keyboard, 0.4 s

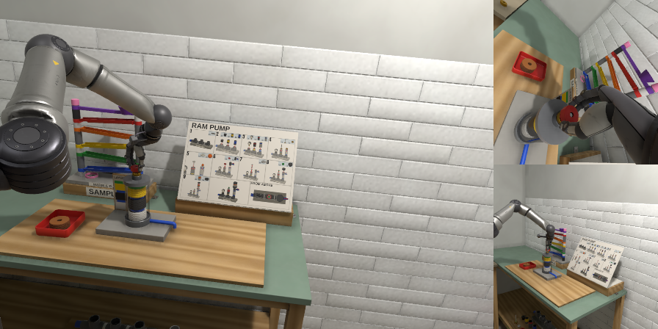R -314 381 944, -1 100 0, -79 0 61, 26, tips 13 19 105, 20 58 105, 5 59 105, -8 36 47. Base. Camera 611, 3 34 94, 100 -9 0

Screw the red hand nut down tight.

> f1 w1 e30 x15
